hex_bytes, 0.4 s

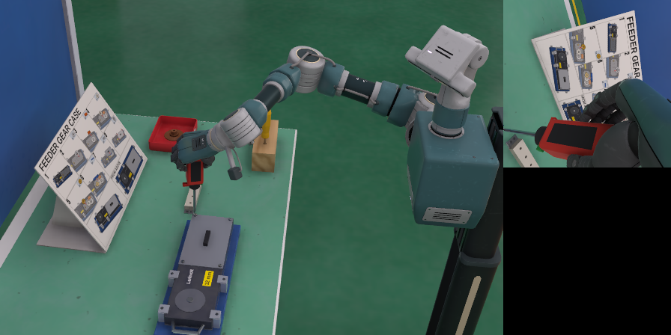R -118 1000 1321, -8 84 54, -99 0 -14, 36, tips 15 17 125, 21 67 126, 4 69 125, -12 70 121, -27 70 109. Base. Camera 1236, 2 60 80, 100 -3 0

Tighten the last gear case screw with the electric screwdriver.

8137E5807800800800C66800800800800800800800800800800800800800800800800800800
